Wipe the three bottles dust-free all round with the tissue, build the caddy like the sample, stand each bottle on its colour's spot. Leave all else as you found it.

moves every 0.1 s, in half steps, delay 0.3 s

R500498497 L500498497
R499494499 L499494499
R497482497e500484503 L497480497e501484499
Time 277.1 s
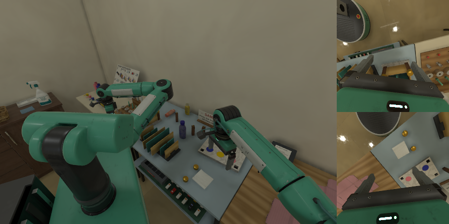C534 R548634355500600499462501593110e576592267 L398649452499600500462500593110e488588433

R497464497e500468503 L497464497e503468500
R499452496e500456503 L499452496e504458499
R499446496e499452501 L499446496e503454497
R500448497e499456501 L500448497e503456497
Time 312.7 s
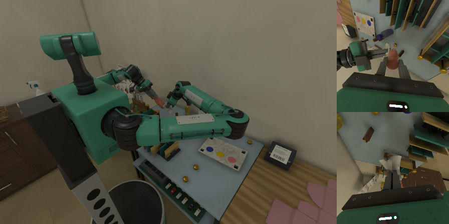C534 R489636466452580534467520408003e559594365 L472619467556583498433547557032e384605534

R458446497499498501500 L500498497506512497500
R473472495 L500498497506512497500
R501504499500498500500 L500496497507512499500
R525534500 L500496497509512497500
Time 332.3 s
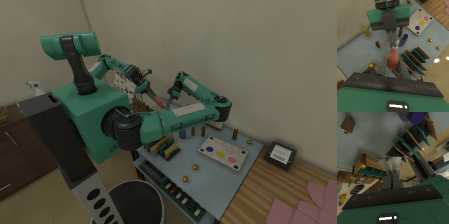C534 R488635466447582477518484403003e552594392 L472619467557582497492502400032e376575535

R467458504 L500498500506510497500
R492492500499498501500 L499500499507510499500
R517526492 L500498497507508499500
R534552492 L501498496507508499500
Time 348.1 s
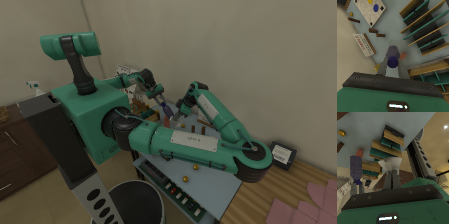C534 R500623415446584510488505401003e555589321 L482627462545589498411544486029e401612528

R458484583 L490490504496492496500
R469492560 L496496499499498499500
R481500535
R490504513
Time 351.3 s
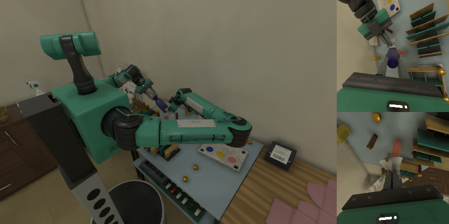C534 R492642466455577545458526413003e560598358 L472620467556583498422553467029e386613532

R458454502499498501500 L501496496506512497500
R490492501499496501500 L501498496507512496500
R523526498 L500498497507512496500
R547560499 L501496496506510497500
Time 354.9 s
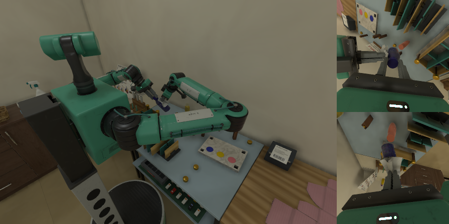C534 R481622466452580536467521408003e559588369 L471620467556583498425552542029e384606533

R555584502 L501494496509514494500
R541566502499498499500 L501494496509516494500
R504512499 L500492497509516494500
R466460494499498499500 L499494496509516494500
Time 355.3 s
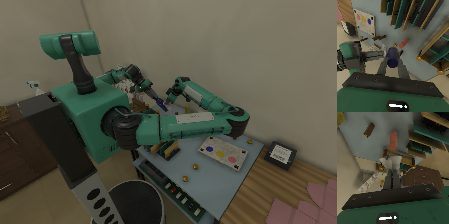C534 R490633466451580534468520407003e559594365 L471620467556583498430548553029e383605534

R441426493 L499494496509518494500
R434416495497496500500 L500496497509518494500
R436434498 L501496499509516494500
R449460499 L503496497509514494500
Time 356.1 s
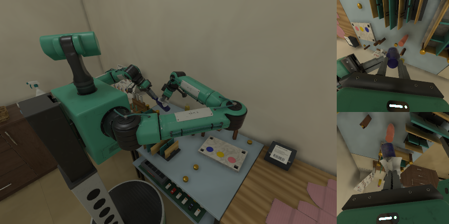C534 R481622466451581531471518406003e558588371 L471620467556583498445539574029e383603534

R555582499497498500500 L501494496510514496500
R541562499499498499500e500524486 L500494497509514494500
R506512497499498499500 L499494499509516494500
R465460495499498499500 L497494497510516496500
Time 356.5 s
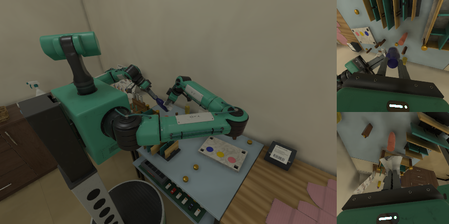C534 R490633465449581529473516405003e559594366 L472620467556583498454533583029e382602534

R439428495499498499500 L497494497510514496500
R432418496497496500500 L500496497509514494500
R436434500 L501496499509514494500
R449460502 L501496499509514497500
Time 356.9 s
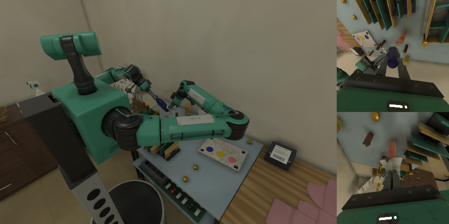C534 R492636465449582527474515405003e559595365 L472620467556583498464527589029e382601534

R486494497499498501500 L503496497509514497500
R524524493499496501500 L503496497509514494500
R550558494 L503496497510514496500
R561580497 L500494497509512497500
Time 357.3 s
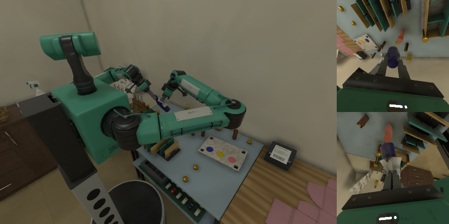C534 R480622465449582525476514404003e558587373 L471620467556583498474520594029e382600535

R558580497497498500500 L500494497507512496500
R544562496 L499496499507514496500
R504512499499498499500 L497496497509514497500
R465460498 L497496497509512497500e497494500
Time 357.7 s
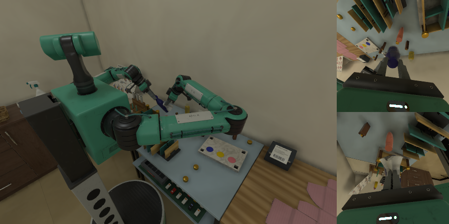C534 R490633464448582524477514404003e559594367 L472620467556583498483514598029e382599535

R438424499499498499500 L497496497509512497500
R428414500e494452545 L499496499507512496500
R433432503499498501500e489456547 L500496500507512496500
R446460505499496501500e491476539 L501498499507512496500
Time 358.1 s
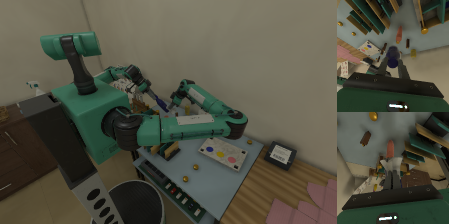C534 R492636464448583522479512403003e559595367 L472620467556582498493507599029e381598535

R486494500 L501498499509510497500
R523518492499498501500 L503494497509510497500
R524518490
R509508494
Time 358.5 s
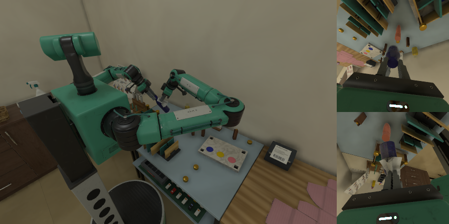C534 R479622465448583520480511403003e557587375 L471620467557582497503501600029e380597535

L496496499
hold
hold
hold
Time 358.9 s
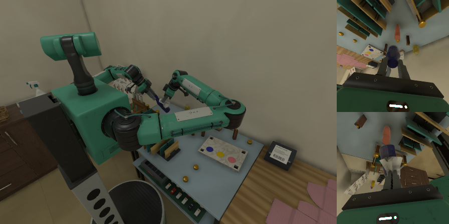C534 R483624464447583519481511402003e558588373 L472619467557582498507498600029e381597535

hold
hold
hold
R524544499 L500496497503506497500
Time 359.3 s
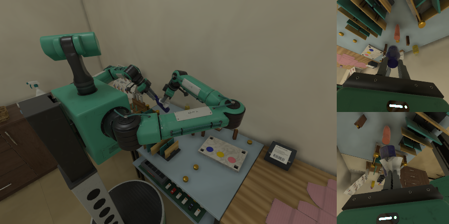C534 R482624464447583519481511402003e558589373 L472619467557582498507498600029e381597535

R550588499 L500496497506510497500
R555594497499498501500 L503496497506512497500
R544570496 L501496496509512497500
R506514500499498499500 L497496497509510497500
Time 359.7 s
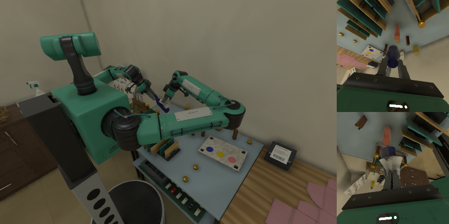C534 R484628464447583519481511402003e558590372 L471620467557582498509497600029e381597535

R467456501 L496496499506510497500
R442418503 L496496499506510497500
R433410503499498499500 L499498499507510496500
R441428505 L500498497507510496500
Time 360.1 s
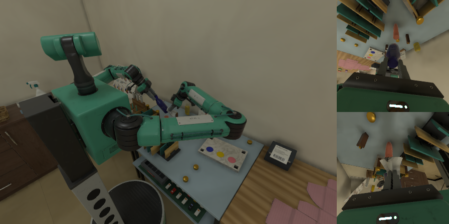C534 R493641464446582518482510402003e559598368 L472619467557582498517491598029e381596535

R453456506499498501500 L503496497506512497500
R490494501 L501496499506510497500
R526528495499498501500 L501496499507510496500
R551564492 L501496496509510497500
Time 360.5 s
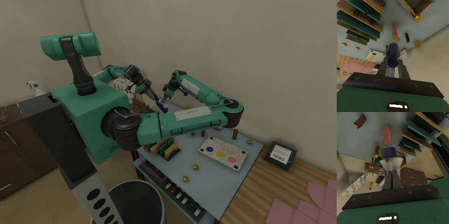C534 R481624465448584517484509402003e557588376 L471619467557582498524486596029e380595535

R559588495 L501496496507510499500
R557588498 L500496497506510497500
R542566501499498499500 L499498499506510497500
R507510502499498499500 L496498499507508499500
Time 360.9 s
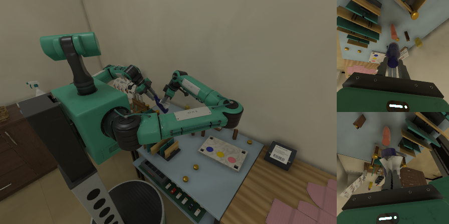C534 R484629465447583515485508402003e558592374 L472620467557582498532480593029e380595535

R469456502e498474518 L496498499507508499500
R446422502499498499500e497454531 L497496497507510499500
R439414500 L497496497506510500500e496492501
R443430502499498501500 L499496499506510497500
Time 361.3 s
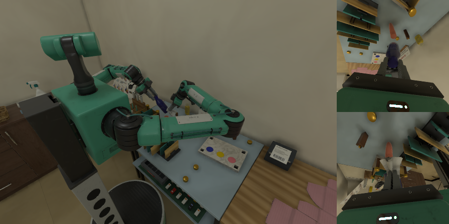C534 R492641465446583514486507401003e558598371 L472619467557582498538476589029e380594535

R458458502 L501496499507510496500
R490496501499498501500 L503498497506508497500
R525528500499498501500 L503496497506508497500
R548562498 L503496497506510497500
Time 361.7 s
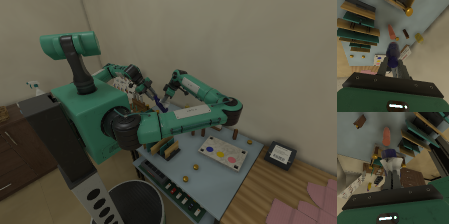C534 R481625466447584513487507401003e557587378 L471619467557582498545472585029e379592535

R555584497 L503494497507510496500
R552584497500498500500 L500494497507510496500
R541564496499498499500 L497496497506510497500
R507512499 L499498499506508497500
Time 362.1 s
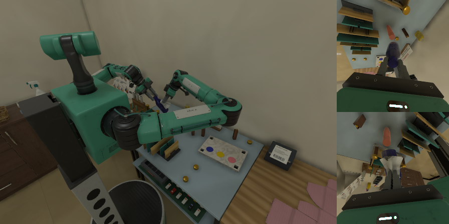C534 R485629466446583512488506401003e557590377 L472620467557582497551468580029e379592535

R470458501499500499500 L497498500507508499500
R448424501499498499500 L496498499507510499500
R441416502499498501500 L497498497507510499500
R445432503499498501500 L500496497507510499500
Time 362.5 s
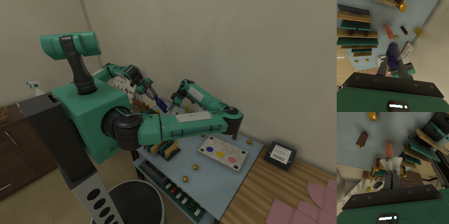C534 R493641466446583511489505401003e557597374 L472619467558582497555463575029e379592535

R458458502 L503496497506510497500
R489494500499498501500 L504496499507510496500
R524528499499498501500 L501494499507510496500
R547562496499498501500 L501494496507510496500
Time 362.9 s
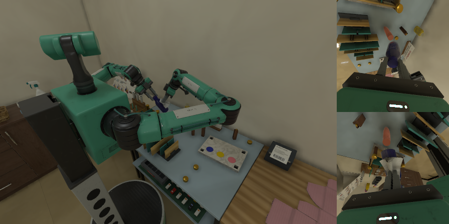C534 R482625467446584509490504401003e556588380 L471620467556583498561460568029e379590535

R557586495 L501494496507510496500
R554586495500498500500 L501494499507510496500
R541566496499498499500 L501496499506510497500
R506514500 L499498499506510497500
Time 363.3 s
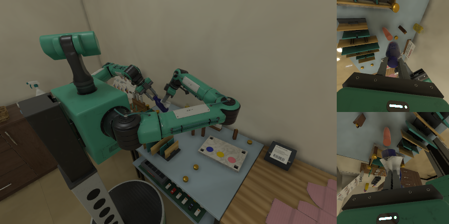C534 R485629467446584508491503400003e556591379 L471620467557582498566456561029e379590535

R472460502 L497496497509512497500
R448424503500498500500 L497496497509512497500
R441416502 L497496497507510496500
R443432499499498501500 L501496499507510496500
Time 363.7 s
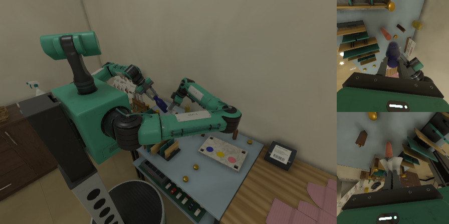C534 R493641467445584506492502400003e557597376 L472620467557582497570453554029e379590536

R455458499499498501500 L503496497507512496500
R487494498499498501500 L506496497507512496500
R518522499499498501500 L503494497507510496500
R523522498 L503494497504506496500
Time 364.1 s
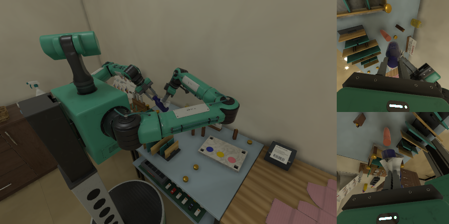C534 R481624468446584505493502400003e555588384 L471620467556583498575450544029e379589536

R509512497
hold
L499492499501500496500
hold
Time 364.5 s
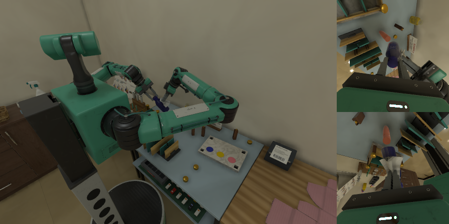C534 R483625468445583504494502400003e555589383 L472620467556583497577449537029e379589536

hold
hold
hold
R520544506499498499500 L500492500504506496500
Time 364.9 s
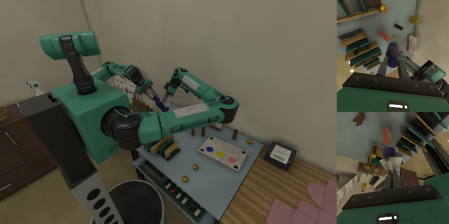C534 R483625468445584504494502400003e555589383 L471620467556583497577449537029e379588536

R545584515 L500492500507510496500
R549592514497498500500 L504494499509512494500
R538570508 L504494496509512494500
R506514500 L501494496507514493500
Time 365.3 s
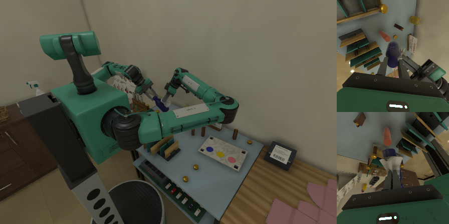C534 R485628469446584504495501400003e555591383 L471620467556583498578448535029e379588536

R470458492499498499500 L500494497509514492500
R448424492 L499494499510512493500
R439414492499498501500 L500496497509514494500
R442432489 L503496497509514494500
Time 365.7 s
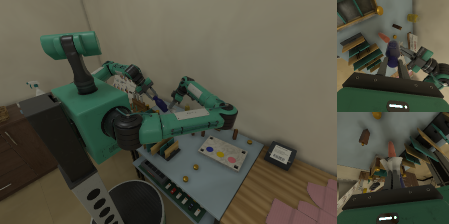C534 R493641471445584502496500400003e555597382 L472620467555583497581447525029e379587536

R455460488499496501500 L504496499509512494500
R489494494 L504496499509514494500
R525526503499498501500 L501494499510514496500
R548560506 L503494497510514496500
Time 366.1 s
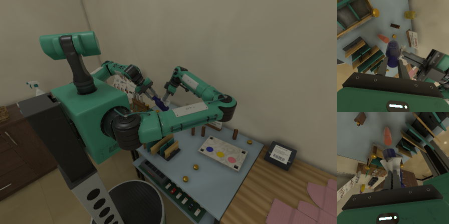C534 R482624470446584501497499400003e554589386 L471620467556583497582445513029e378587536

R558584505497498500500 L503494497510514496500
R554586504 L503492497511514495500
R541568502499498499500 L501492499511514495500
R506516497499498499500 L501494499511514495500
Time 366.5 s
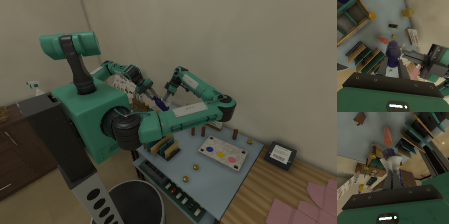C534 R486628470445584499499499400003e554591386 L471620467556583497583444501029e378586536

R469462491497498500500 L499494499510514493500
R445426489 L499494499510514493500
R437416489497498500500e494454525 L501494499510514493500
R439434489497496500500 L503496497510514493500
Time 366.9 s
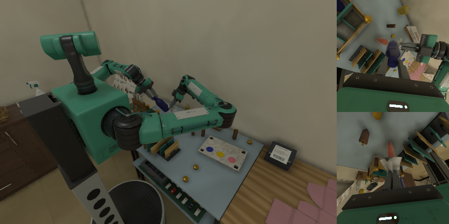C534 R494640471445583497501497400003e555597384 L472620467555583497583445487029e378585535

R452462488 L504496499511514495500
R489496494499498501500 L504496499511514495500e496490499
R527524499499498501500 L503494497510514496500
R552558502497498503500 L500494497510514496500
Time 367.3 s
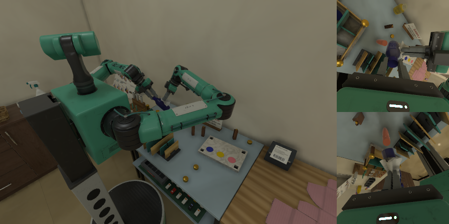C534 R483624469446584495502496400003e553588388 L471620467556583497580445475029e377584536

R559582504499498501500 L501494499510514496500
R555584502499498499500 L501494499510514496500
R544566499499498499500 L500494497511516495500
R506516494499498499500 L500494497511516495500
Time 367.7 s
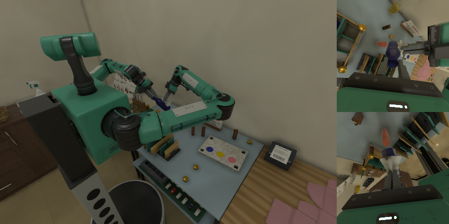C534 R486627470445583493504495400003e554590388 L471620467557582497576447462029e377583535

R469464491499498499500 L500494497511514495500
R444426491499496499500 L500494497511514495500
R434418489 L500496497510514493500
R438436491499498501500 L501496499509514494500
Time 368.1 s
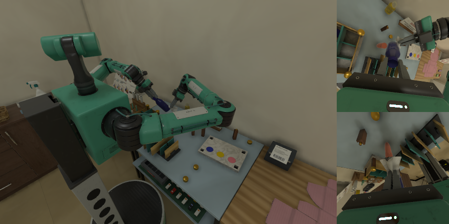C534 R495639470445583491506493400003e554596386 L472620467556583497571451450029e377581535

R452462494497498503500 L501498499510514496500
R489496497497498503500 L501498499511514497500
R527524499499498501500 L501496499511514497500
R554556498499498501500 L501496499510512499500
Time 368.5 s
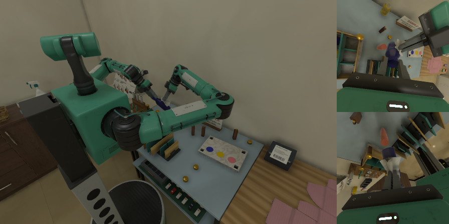C534 R483623468446584490507493401003e553588390 L471619467557582497564454439029e376581535

R564580500499498499500 L500496497509512497500
R559582498499498499500 L500496497510514496500
R545562498499498499500 L499496499510514496500
R507514496499498499500 L499496499510512496500
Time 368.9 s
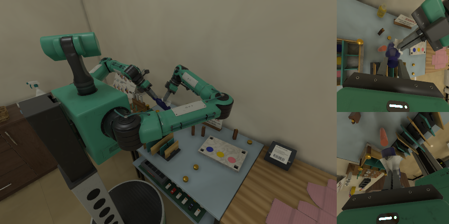C534 R486627469445583488509491401003e553591389 L472620467557582497557459429029e377580535

R468462492499498499500 L499496499510512496500
R442428492 L497494497509512497500
R435422493499498501500 L497496497509512497500
R458448497
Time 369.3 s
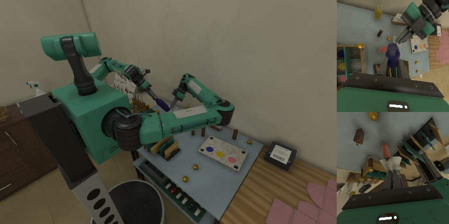C534 R495639469446583486511490401003e553596387 L472620467557582497549464421029e376580535

hold
hold
hold
hold
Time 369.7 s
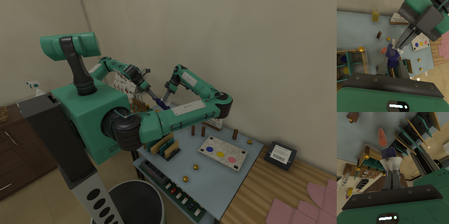C534 R484624468446583485512489401003e552589391 L471619467557582498542468415029e376579535

hold
hold
hold
hold
